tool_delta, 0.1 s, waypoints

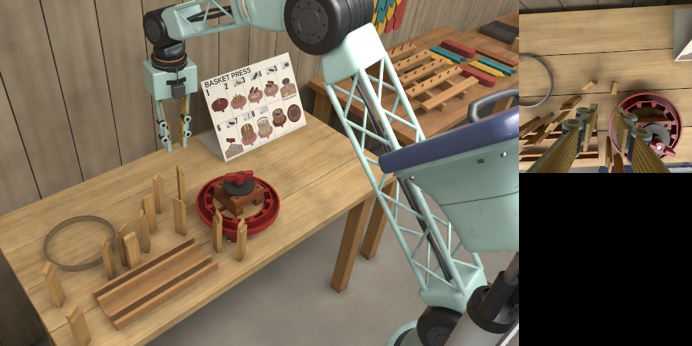R -193 811 1088, 0 100 -1, 87 0 50, 32. Base. Camera 1096, 4 64 76, 100 -6 0

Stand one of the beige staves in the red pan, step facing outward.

R533518569500502505500 B500500500
